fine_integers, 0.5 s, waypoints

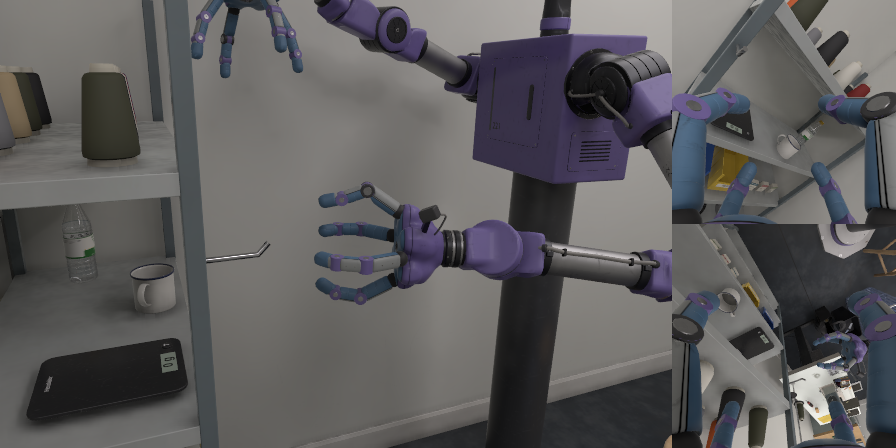R 717 19 505, 1 23 -97, -39 90 21, 195, tips 0 -110 179, 109 0 179, 0 109 179, -109 0 179. L 640 324 215, 96 -28 3, -3 1 100, 117, tips 0 69 179, 68 0 179, 0 -68 179, -68 0 179. Camera 835 1075 474, -26 -93 -28, -96 26 0
71720,1883,50454,-6130,30002,3455,19540,0,-10962,17891,10938,-1,17899,2,10941,17898,-10938,-1,17899,64016,32363,21477,12987,9815,10114,11714,0,6853,17909,6825,-2,17912,-1,-6821,17911,-6822,0,17911

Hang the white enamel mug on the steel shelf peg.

71728,1888,50447,-6128,30001,3464,19540,0,-10955,17894,10935,-1,17901,2,10935,17901,-10935,-1,17901,75010,20420,16829,12443,15295,6100,11746,0,6827,17865,6856,-2,17915,-1,-6856,17914,-6852,1,17914
